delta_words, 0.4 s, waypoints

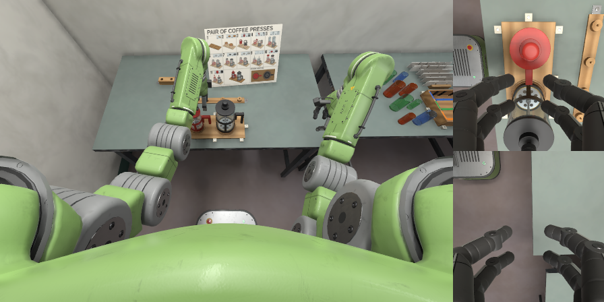R 375 589 383, 0 100 1, -1 -1 100, 38, tips 19 -27 146, 18 27 146, -18 27 147, -18 -27 147. L -114 642 522, -5 100 0, 1 0 100, 34, tips 19 25 146, 18 -25 146, -18 -25 146, -18 25 147. Base. Head 0 66. Camera 853, 0 91 40, 100 0 0

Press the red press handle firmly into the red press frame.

R left 1 tipaway 0 close 1t500499500i500500500m500500500r500500500 L left 63 up 20 near 5 ccw 1 tipright 3 close 1t500500500i500500500m500500500r500500500 B500500500 E500500
